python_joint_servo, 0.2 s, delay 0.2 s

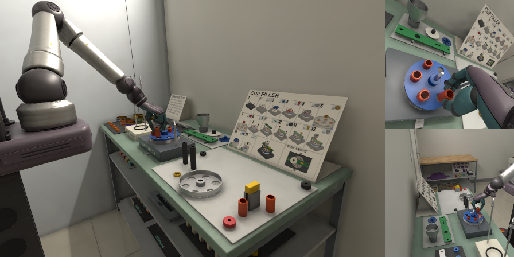R joints -67 46 -54 124 23 6 40, 470 68 119, 0 -1 -100, 83 -56 0, 16, tips 14 29 124, 24 60 125, 6 60 125, -10 43 56, -22 42 51. Torso joints 687. Base. Camera -37 -737 382, 64 71 -28, 73 -68 -5
arm.servo_j([-1.164, 0.803, -0.938, 2.160, 0.410, 0.113, 0.697])
arm.gripper.move(0.016)
arm.move_thumb(0.014, 0.029, 0.124)
arm.move_index(0.024, 0.060, 0.125)
arm.move_middle(0.006, 0.060, 0.125)
arm.move_ring(-0.010, 0.043, 0.056)
arm.move_little(-0.022, 0.042, 0.051)
torso.move(0.687)
base.move(0.000, 0.000, 0.000)

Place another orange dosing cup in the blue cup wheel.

arm.servo_j([-1.153, 0.806, -0.926, 2.161, 0.412, 0.103, 0.697])
arm.gripper.move(0.001)
arm.move_thumb(0.014, 0.041, 0.121)
arm.move_index(0.023, 0.054, 0.123)
arm.move_middle(0.006, 0.053, 0.122)
arm.move_ring(-0.011, 0.042, 0.056)
arm.move_little(-0.021, 0.041, 0.052)
